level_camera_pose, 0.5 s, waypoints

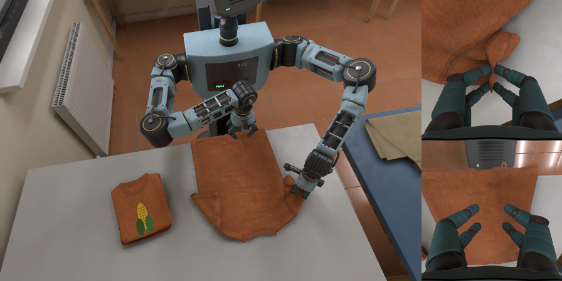R 69 832 560, 0 100 0, 99 0 14, 40, tips 19 -28 131, 19 28 131, -19 28 131, -19 -28 131. L 287 928 352, 0 100 0, 52 0 86, 0, tips 18 10 128, 19 -7 127, -19 -8 130, -19 8 129. Base. Camera 1753, -5 84 53, 100 6 0
R517708390500600500599500514040t500500500i500500500m500500500r500500500 L572732338500600500552500586000t500500500i500500500m500500500r500500500 B500500500

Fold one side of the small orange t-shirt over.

R528713395500600500599500514040r500501500 L578731334500600501571500571000t500480489i500530479m500535474r500465475
